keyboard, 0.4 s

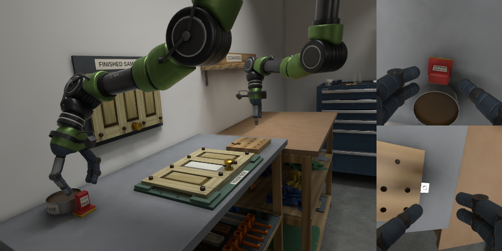R 295 218 1145, 10 94 33, 31 -34 89, 42, tips 0 -30 145, 12 29 146, -12 29 147. L -300 244 609, 3 100 5, -53 6 -85, 49, tips 0 34 146, 12 -32 147, -12 -32 147. Base. Camera 320, -2 19 98, 100 9 0

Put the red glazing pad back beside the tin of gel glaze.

L> a4 f12 w4 e1
